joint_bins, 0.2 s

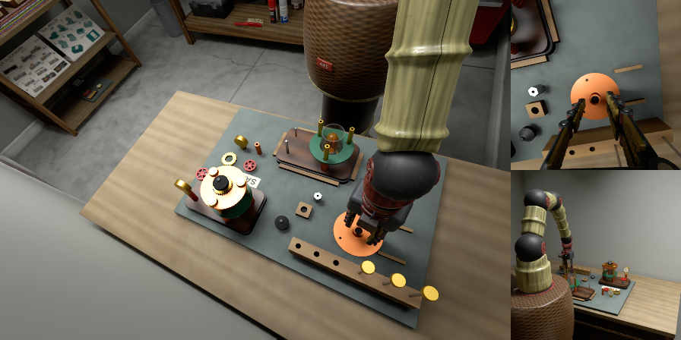R joints -38 36 51 57 0 37 27, 538 394 68, 0 -1 -100, -20 98 -1, 42. Torso joints 409. Base. Camera 753 421 668, -22 -47 -85, -72 67 -19

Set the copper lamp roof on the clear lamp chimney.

128 133 128 126 128 126 128 82 128 128 128 128
